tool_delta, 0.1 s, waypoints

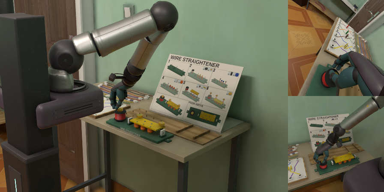R -114 562 1627, -2 100 0, -60 -1 80, 12, tips 26 44 119, 24 70 125, 6 72 125, -10 41 62, -21 40 56. Base. Camera 632, 0 30 95, 100 0 0

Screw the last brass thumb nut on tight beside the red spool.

R495496504501499498546t484459504i500507500m500506500r500499504l500500502 B500500499
